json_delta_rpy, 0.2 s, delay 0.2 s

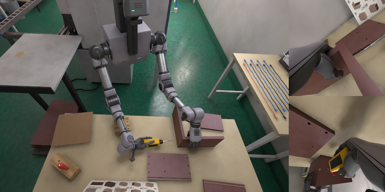R 613 -49 848, 31 95 4, -38 16 -91, 29, tips -10 26 119, 22 64 124, 5 76 126, -13 73 122, -32 66 109. L 690 185 871, 0 -1 -100, -92 39 0, 36, tips 15 -21 125, 23 -72 125, 5 -72 125, -13 -73 121, -34 -73 109. Base. Camera 891 -275 1855, -55 27 -79, 40 92 3

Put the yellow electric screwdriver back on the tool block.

{"right": {"position": {"x": -3.1, "y": -41.1, "z": 9.3}, "rotation": {"roll": -3.2, "pitch": -3.3, "yaw": 1.7}, "grip": 0.15}, "left": {"position": {"x": 0.0, "y": -0.9, "z": 26.8}}}
